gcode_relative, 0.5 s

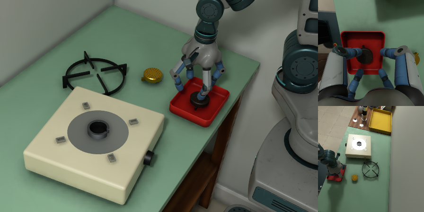R 426 -44 67, 0 0 -100, 74 -68 0, 72, tips 0 -46 157, 46 0 157, 0 45 157, -45 0 157. Camera 62 938 912, 32 -67 -67, -85 -51 10

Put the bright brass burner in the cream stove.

G91 G1 X107.5 Y-9.3 Z9.8 A-0.1 B-0.2 C-27.4 S73.9
